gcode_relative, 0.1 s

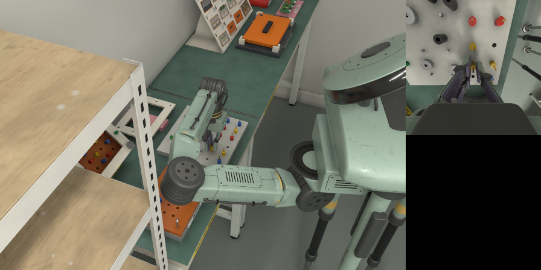R 508 -264 31, 0 0 -100, -94 33 0, 11. Base. Camera 451 755 1094, 6 -71 -71, -100 -8 0

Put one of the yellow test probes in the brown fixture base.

G91 G1 X0.5 Y0.5 Z17.6 A0.0 B0.0 C0.0 S0.0
